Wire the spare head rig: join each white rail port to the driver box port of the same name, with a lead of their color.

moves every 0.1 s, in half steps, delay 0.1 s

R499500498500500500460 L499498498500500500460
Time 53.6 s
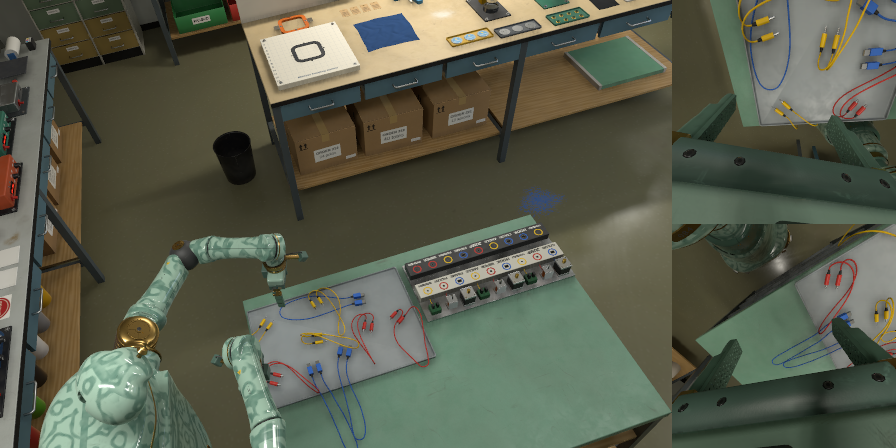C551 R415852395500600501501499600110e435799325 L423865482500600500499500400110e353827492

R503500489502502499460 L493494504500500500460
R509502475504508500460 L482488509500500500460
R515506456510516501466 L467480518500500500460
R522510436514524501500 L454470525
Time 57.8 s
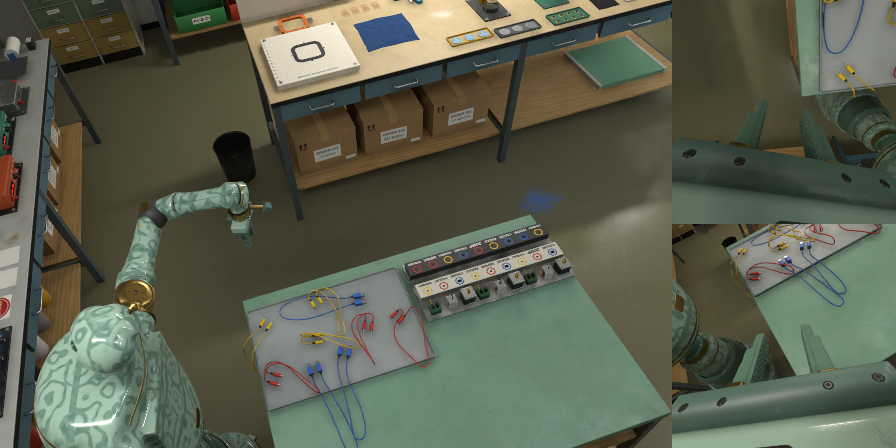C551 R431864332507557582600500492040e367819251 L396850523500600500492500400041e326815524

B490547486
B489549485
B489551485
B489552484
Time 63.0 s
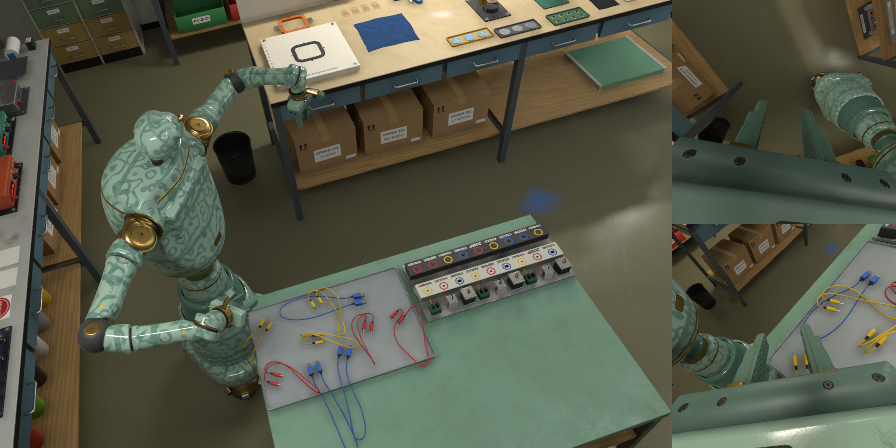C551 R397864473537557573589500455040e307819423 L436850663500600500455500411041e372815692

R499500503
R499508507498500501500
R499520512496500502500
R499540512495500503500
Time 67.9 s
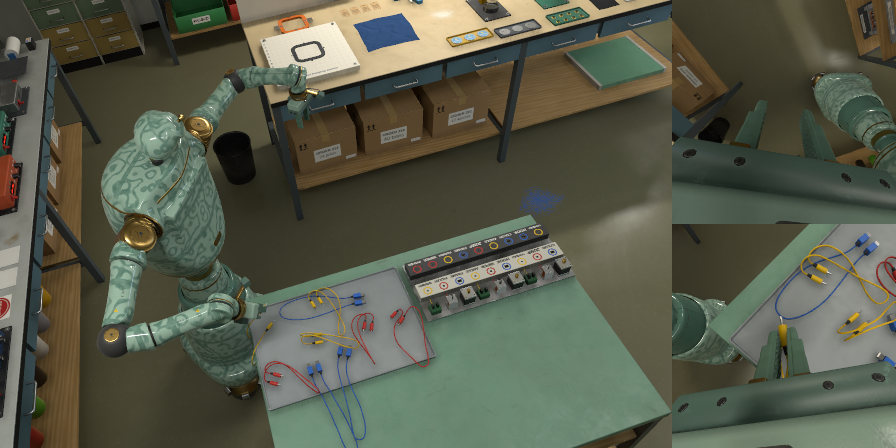C551 R405879474539582541590475465009e317827423 L436850663500600500455500411041e372815692

R533378478441480487500
R537370476441480491500e580468505
R539368475441480496500
R539364475440480498500
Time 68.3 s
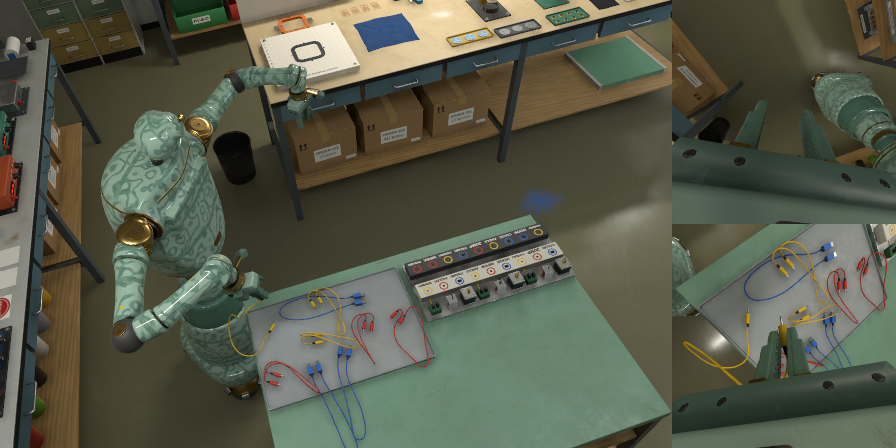C551 R412853469543590511590458492009e328822423 L436850663500600500455500411041e372815692

R540366476441480500500
R539364475441478504500
R536362469440478507500
R533362464440480512500e534364550
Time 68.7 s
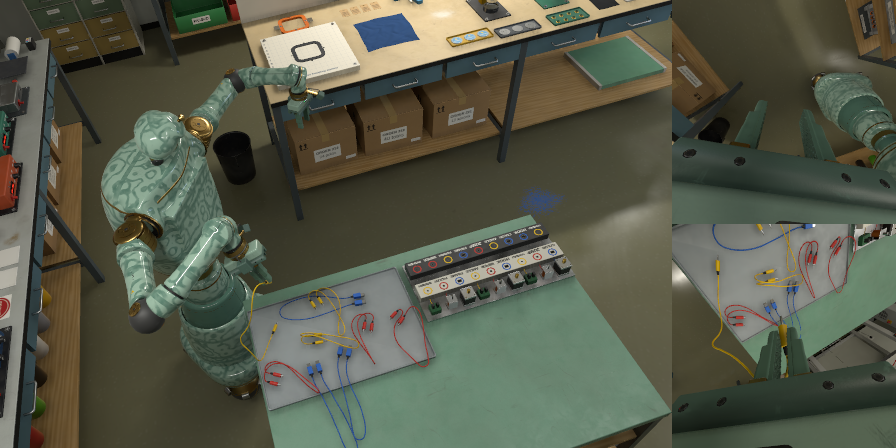C551 R420825463543588480589462523009e346806428 L436850663500600500455500411041e372815692

R527370454440482514500e509362554
R521374441441484516500e490370558
R516382428445488516500e478388557
R512390421449494511500e476416549
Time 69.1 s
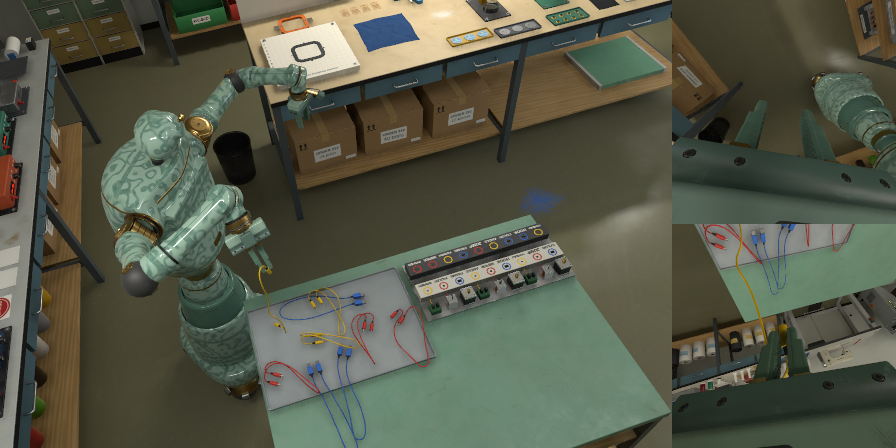C551 R425798453539577450588485545009e349780439 L436850663500600500455500411041e372815692

R507400417454502504500
R506406418460508497500
R506412418466510491500
R502420419468512488500
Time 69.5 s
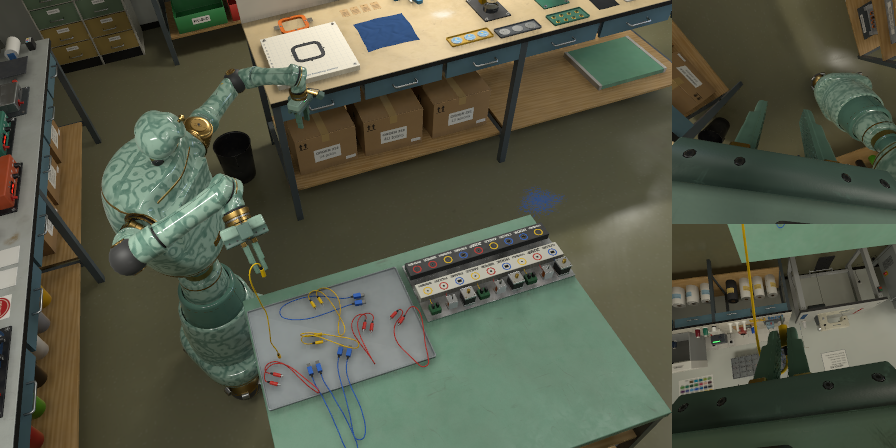C551 R427778437536559428589500545009e344766447 L436850663500600500455500411041e373815692

R499432419471512488500
R497446422474510489500
R492458427480506493500
R491470432486504494500
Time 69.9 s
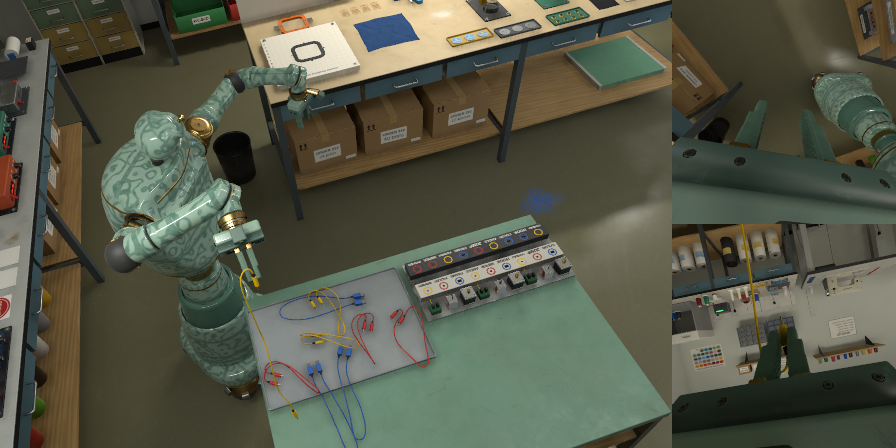C551 R426764421534541416593500537009e342764448 L436850663500600499455500411041e373815692

R490478439491502496500
R490482448494502497500
R492484456
R493486463496502497500
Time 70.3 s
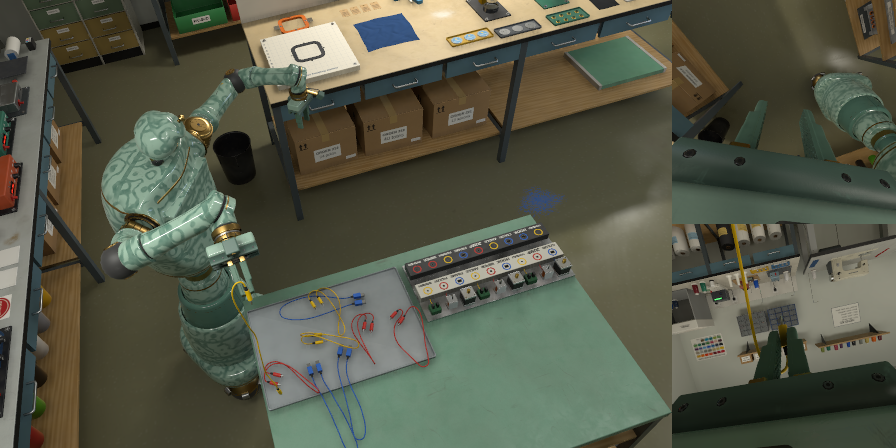C551 R424760408533535413593500536009e340766445 L436850663500600500455500411041e373815692

R495492478
hold
hold
hold
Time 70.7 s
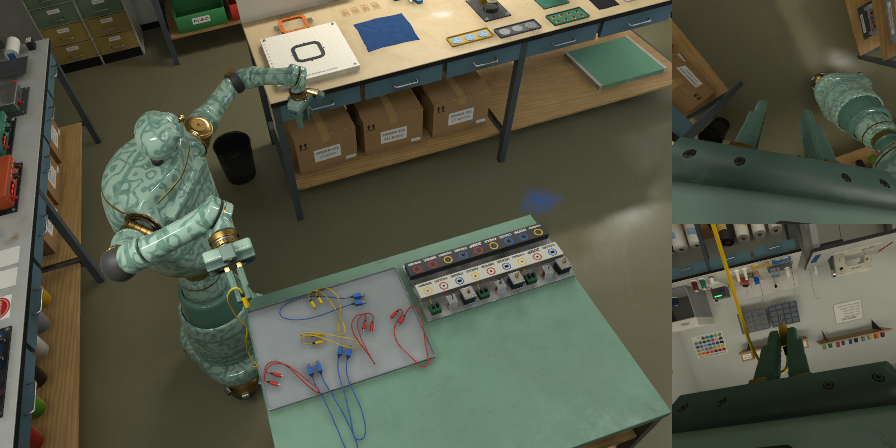C551 R423759404533534412594499535009e339767443 L436850663500600500455500411041e373815692

hold
hold
hold
hold
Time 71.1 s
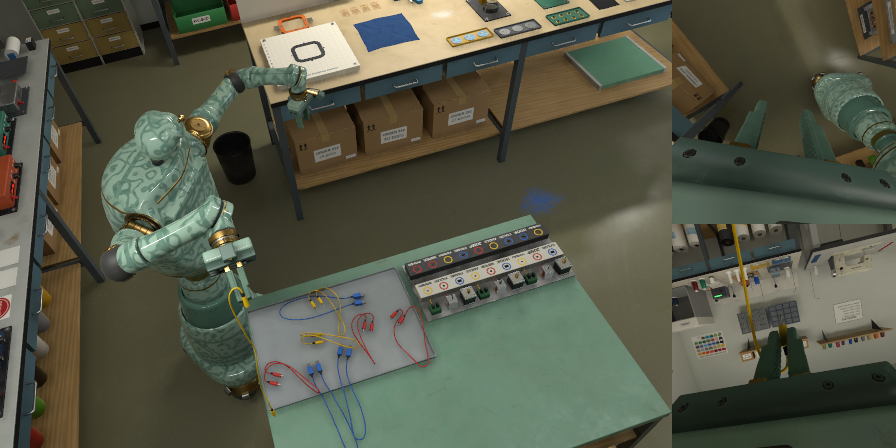C551 R423759405533534412594499535009e339767443 L436850663500600500455500411041e373815692

hold
hold
hold
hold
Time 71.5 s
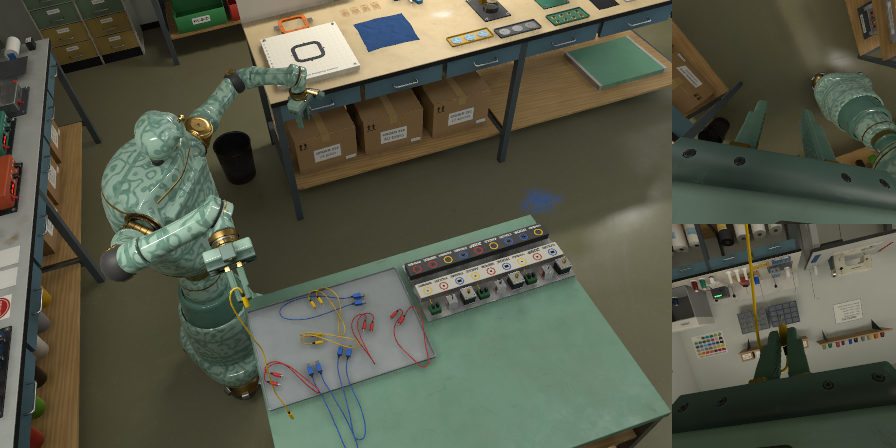C551 R424759405533534412594499535009e339767444 L436850663500600500455500411041e373815692

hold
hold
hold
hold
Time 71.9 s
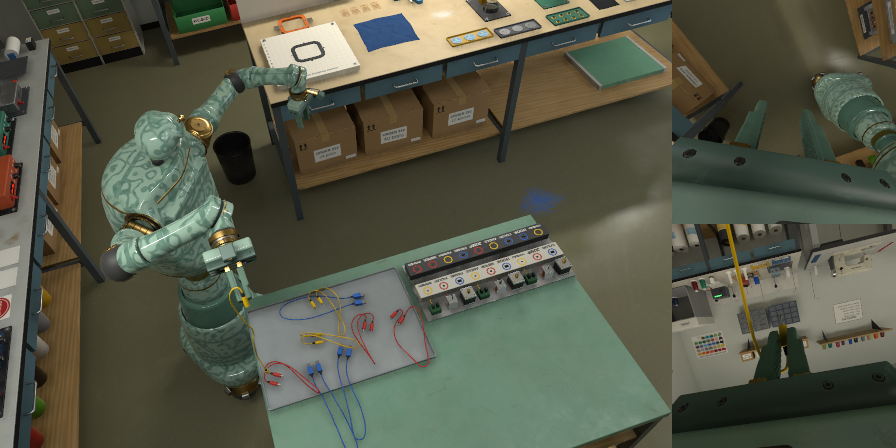C551 R424759405533534412594499535009e339767444 L436850663500600500455500411041e373815692

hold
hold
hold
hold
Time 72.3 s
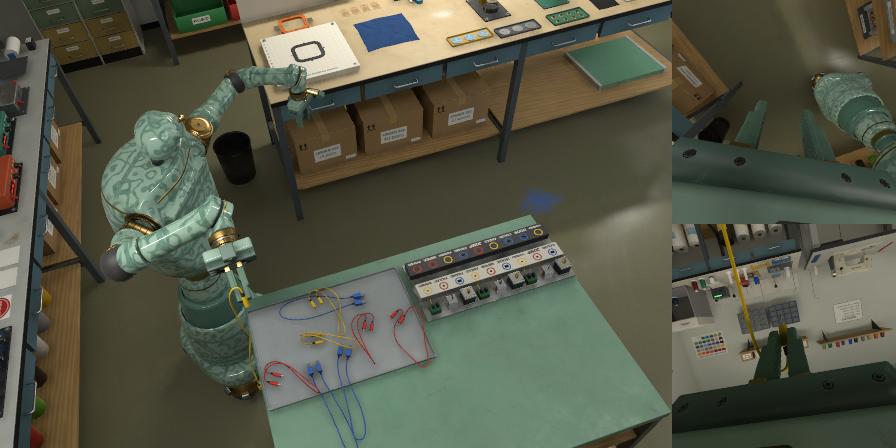C551 R424759405533534412594499535009e339767444 L436850663500600500455500411041e373815692

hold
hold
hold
B502502500
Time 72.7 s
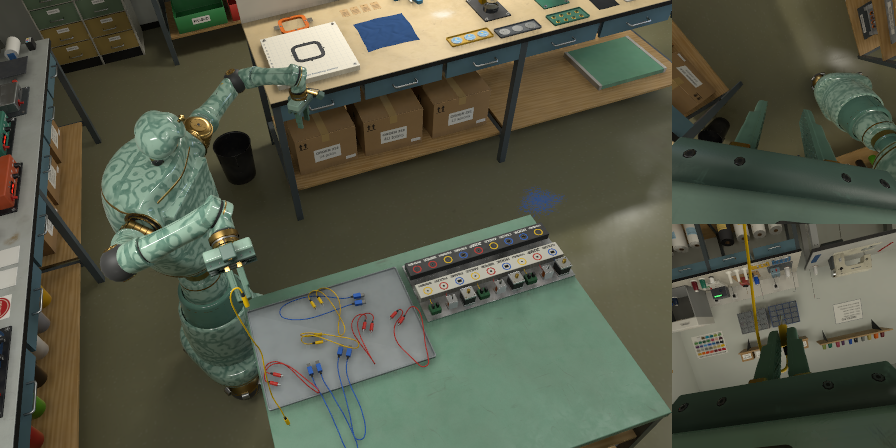C551 R424759405533534412594499535009e339767444 L436850663500600500455500411041e373815692

B505505500
B508507500
R504500503498500501500 B511510500
B514512500
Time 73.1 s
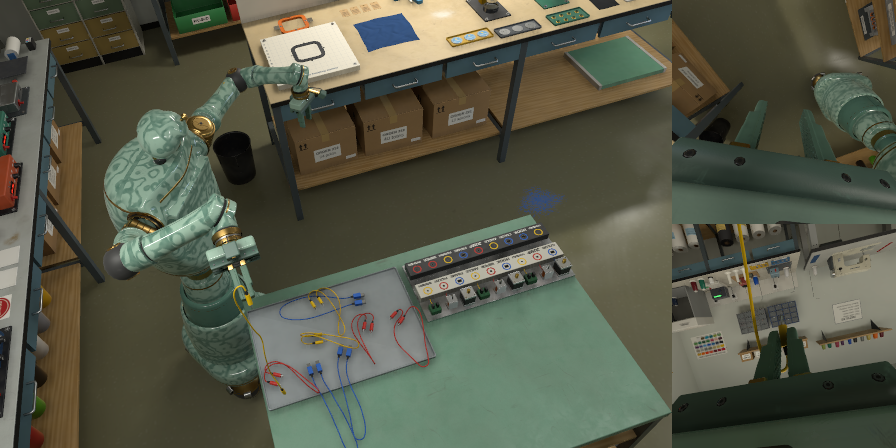C551 R426759406533534412594499535009e341767445 L439850665500600500455500411041e375815693

B517515500
B519517500
B521519501
B523520501
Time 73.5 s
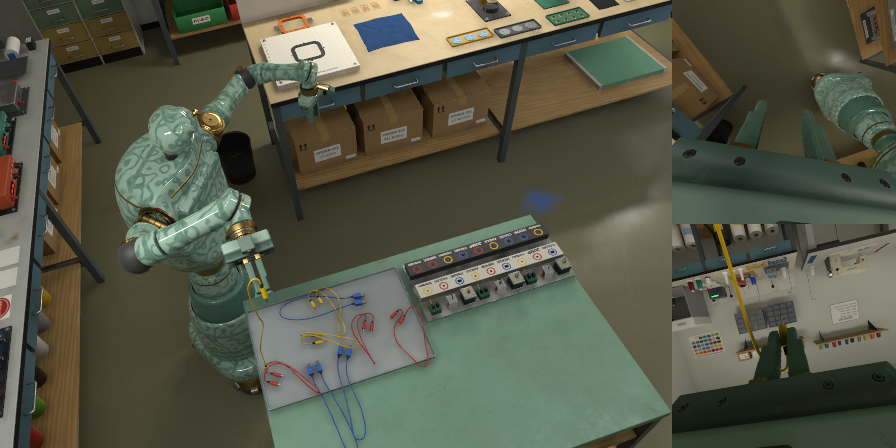C551 R435759410533534412594500535009e349767449 L447850669500600500455500411041e383815697

B525522500
B527524500
B529526500
B531527501
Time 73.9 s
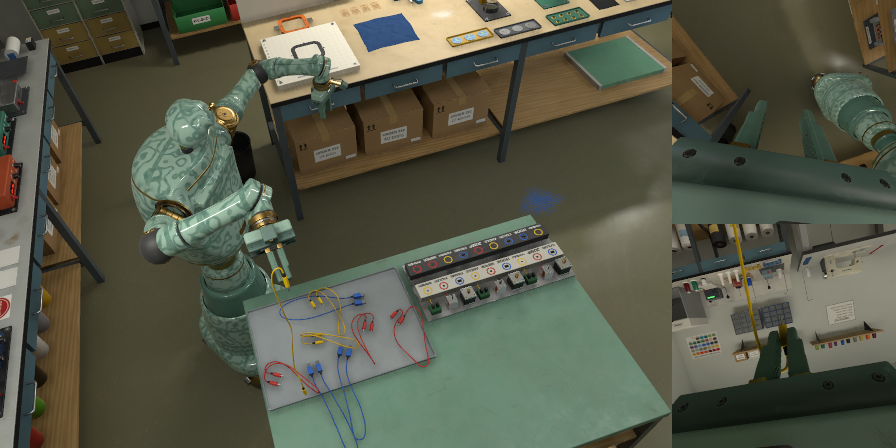C551 R447759417533534412594500535009e361767455 L459850676500600500455500410041e394815703

B531528500
B532528501
B532528500
B532529501
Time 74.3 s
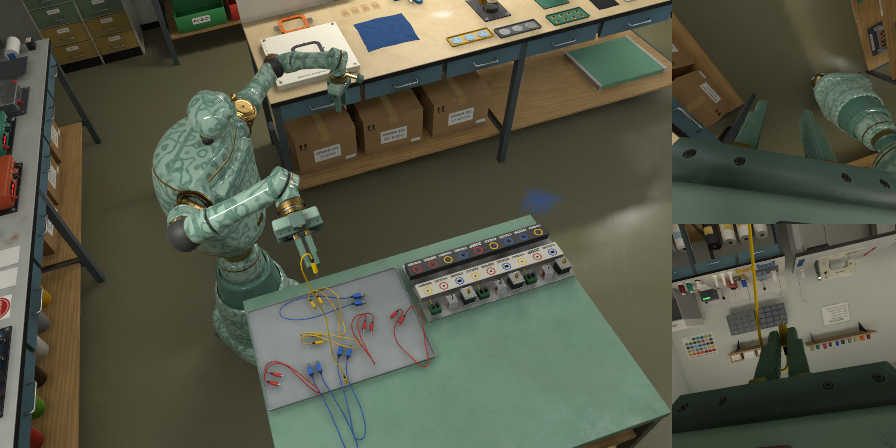C551 R463759426533534412594500535009e377767463 L475850684500600500456500410041e409815712

B532529500
B532528500
B532528500
B530527501
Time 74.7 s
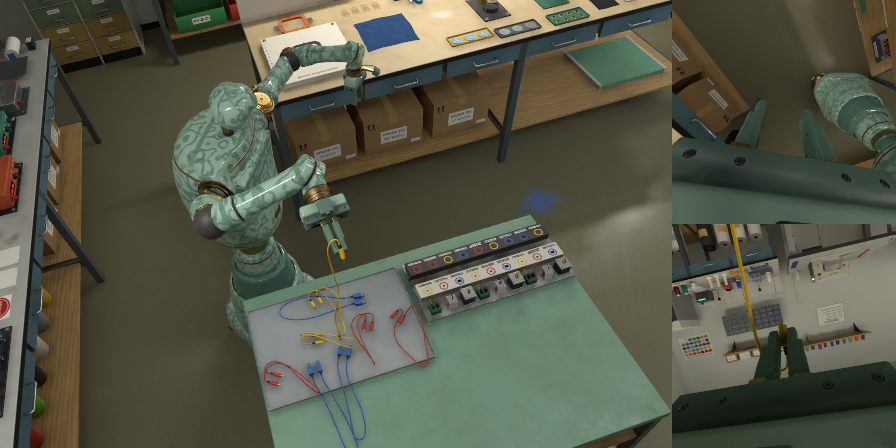C551 R479759435533534412594500535009e393767472 L491850693500600499456500410041e425815720

B529526501
B528525500
B527524500
B524522500
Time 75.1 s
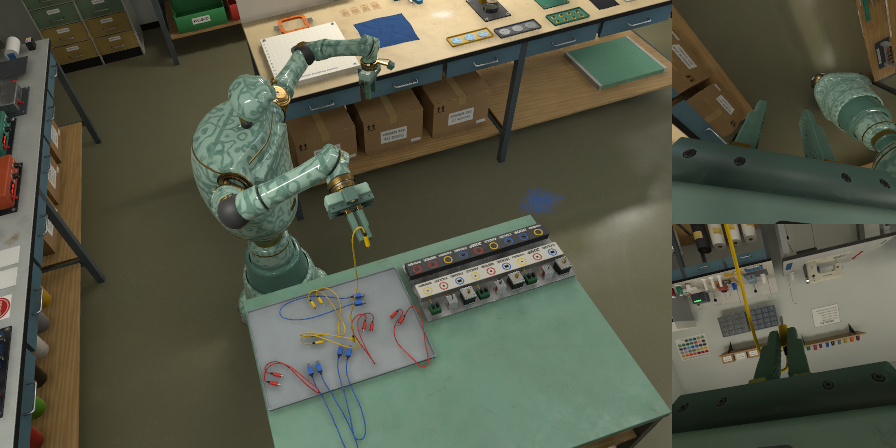C551 R493759442533534412593500536009e407767480 L505850701500600499456500410041e439815728

B522520501
B520518500
B518515500
B515513500
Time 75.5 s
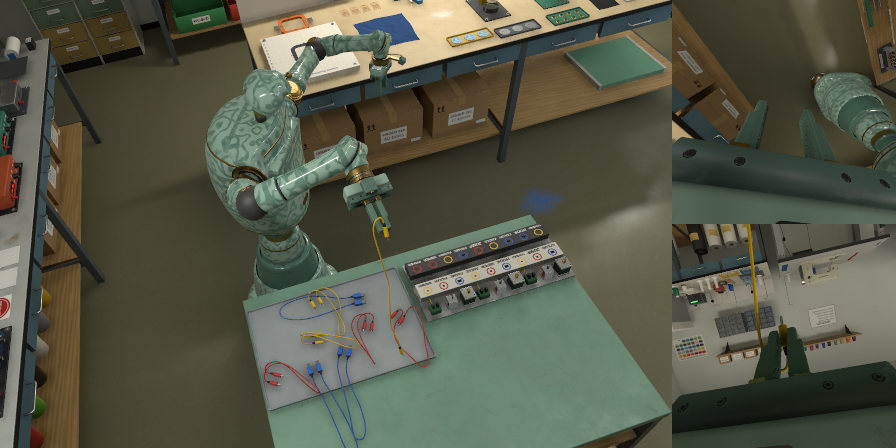C551 R504759448534534412593500536009e419767486 L515850707500600499456500410041e451815734

B512511501
B509509500
B507506500
B504503500
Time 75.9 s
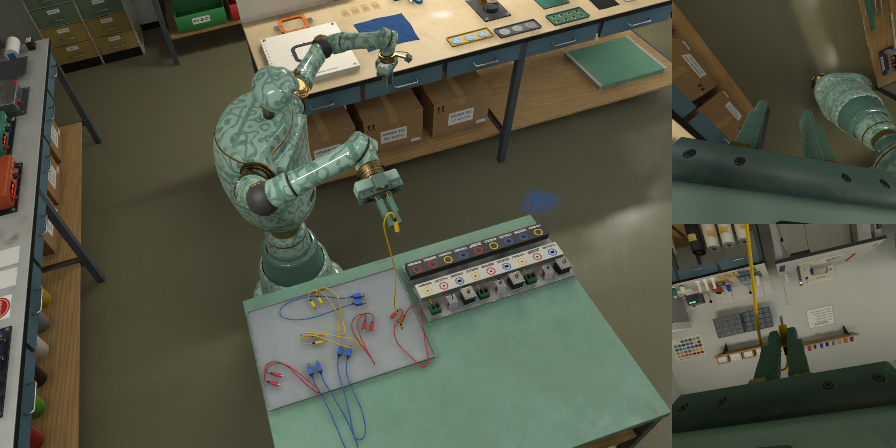C551 R510759452534534412593500536009e425767490 L521850710500600499456500410041e457815738

hold
B502501500
B504502500
B507503500
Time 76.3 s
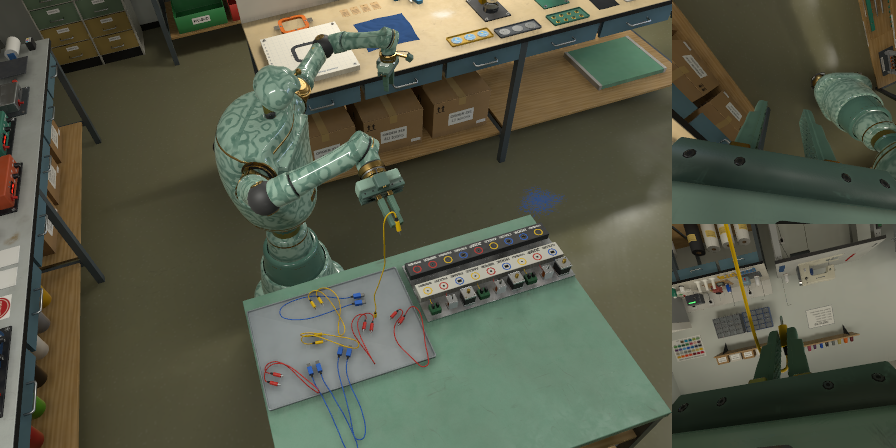C551 R511759451534534412593500536009e427767490 L522850710500600500456500410041e458815738

B509504500
B512505500
B514506500
B517507500
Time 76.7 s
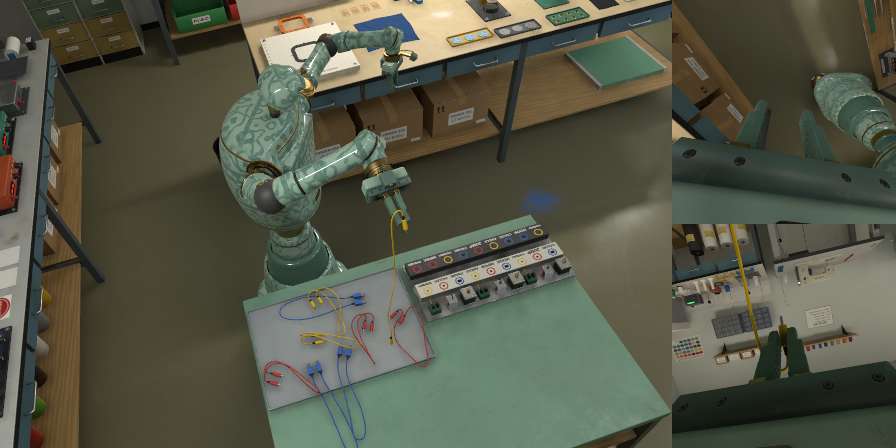C551 R516759453534534412593500536009e430767491 L526850711500600500456500410041e462815739

B518508500
B520509500
B522509500
B525510500
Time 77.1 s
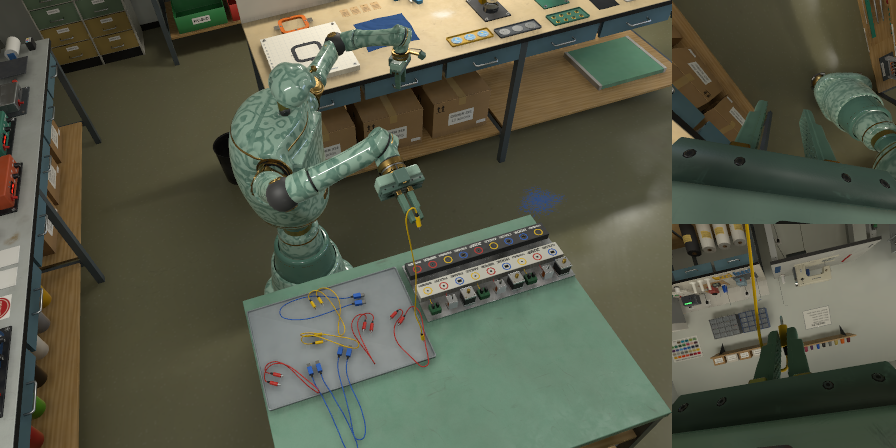C551 R524759454534534412593500536009e438767492 L535850713500600500456500410041e470815741

B526511500
B527512500
B529512501
B530512501
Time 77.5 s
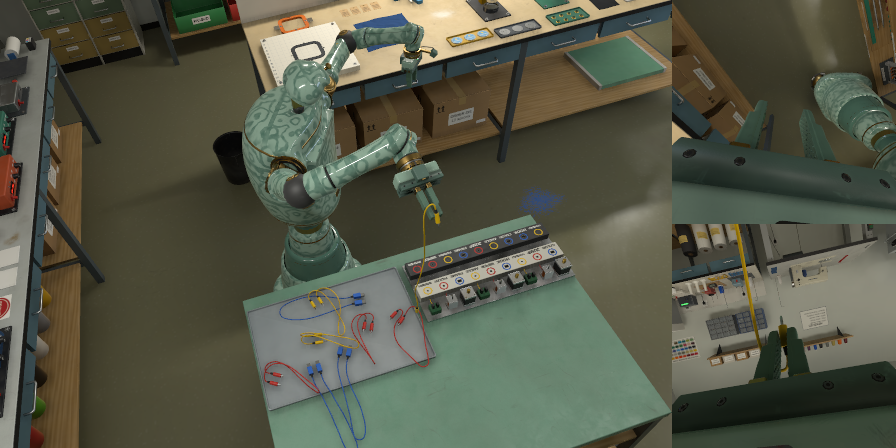C551 R536759456534534412593500536009e450767494 L547850715500600500456500410041e482815743

B531513500
B531513500
B532513500
B532513500
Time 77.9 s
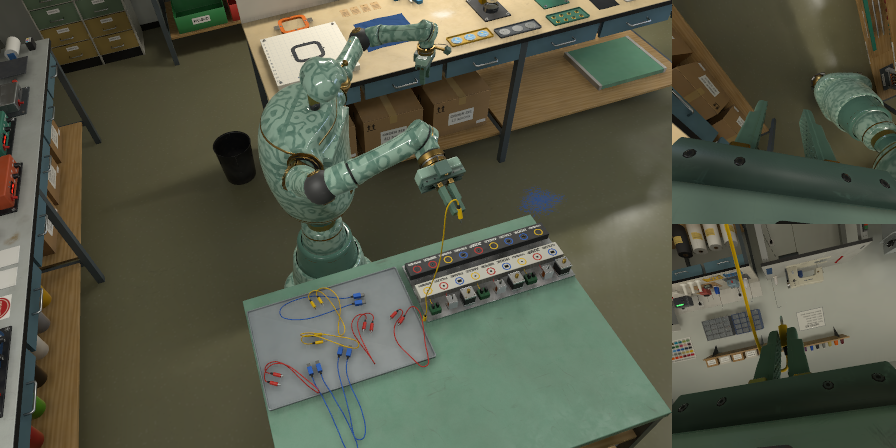C551 R550759459534534412593500536009e464767497 L560850717500600500456500410041e495815745

B533514500
B533514500
B533514500
B532513501
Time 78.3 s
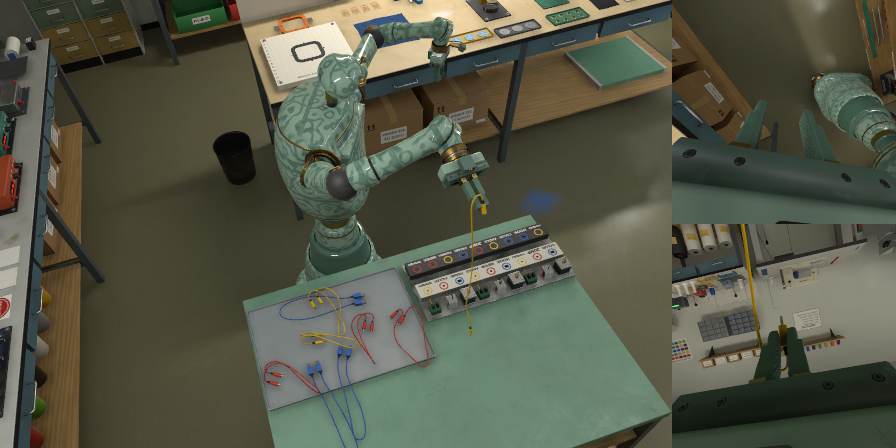C551 R565759461534534412593500536009e478767499 L575850720500600500456500410041e510815747

B531513501
B531513500
B530513500
B528512500
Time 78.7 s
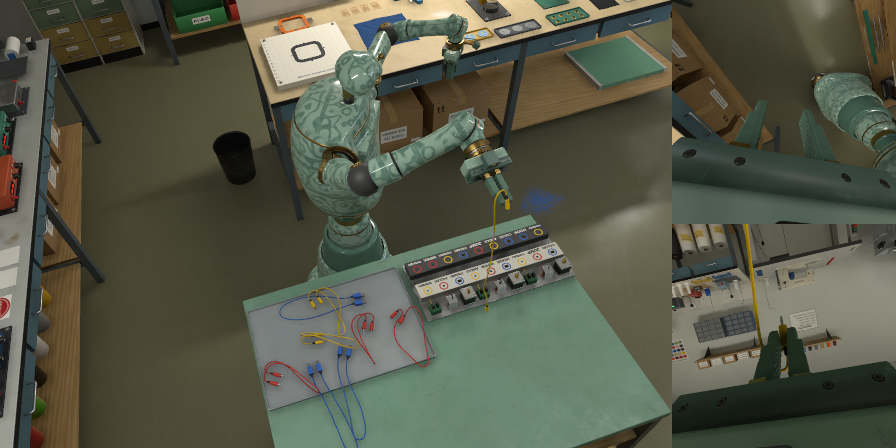C551 R579759463534534412593500536009e493767501 L589850722500600500456500410041e524815750

B527511500
B526511500
B525510500
B522509500
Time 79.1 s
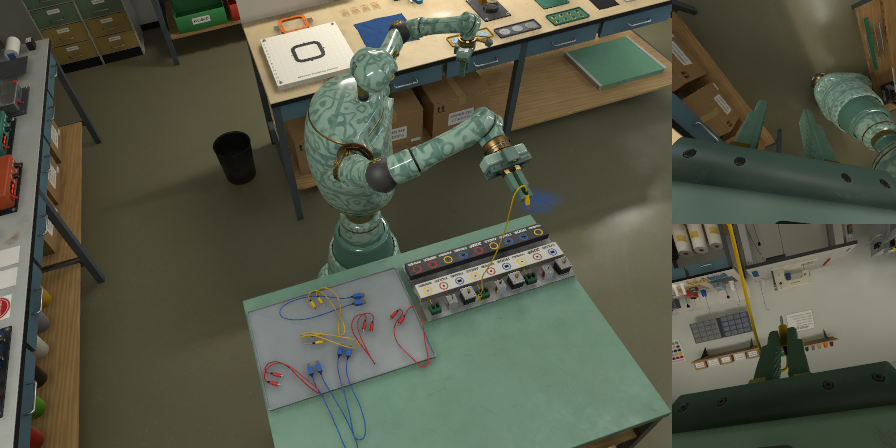C551 R591759466534534412593500536009e505767504 L601850724500600500456500410041e536815752

B520509500
B518508501
B517507500
B514506500
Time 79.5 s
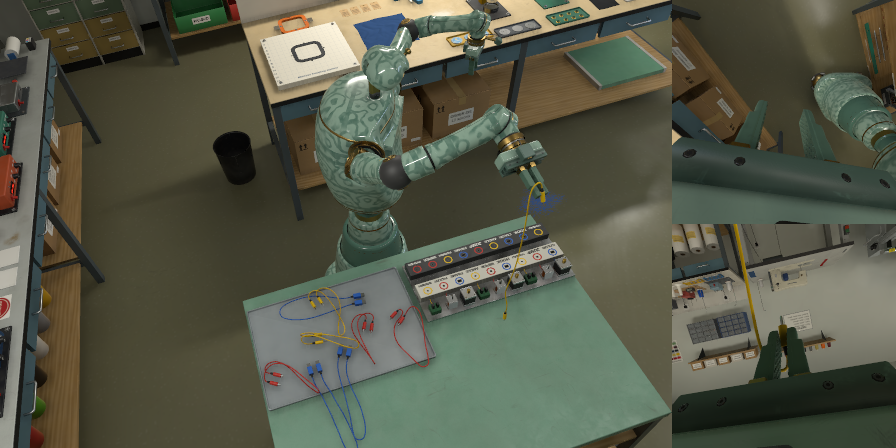C551 R600759467534534412593500536009e514767505 L610850726500600499456500410041e545815754

B512505500
B509504500
B507503500
B504502500
